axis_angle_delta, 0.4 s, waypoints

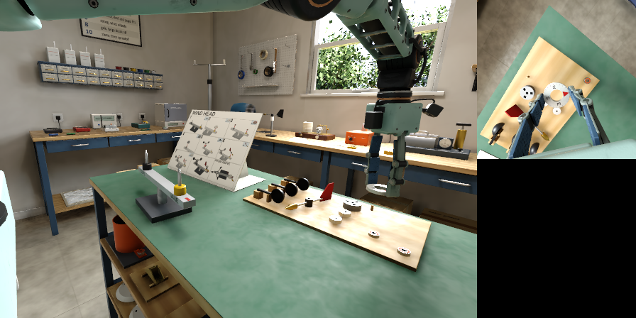R 724 -124 123, 3 -3 -100, -62 -78 0, 58. Base. Camera 122 -257 294, 68 70 -23, 72 -69 2

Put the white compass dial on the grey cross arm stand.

position: -4.8 4.4 6.5; rotation: 0.11 0.13 0.99 3.4; gripper: 4.8
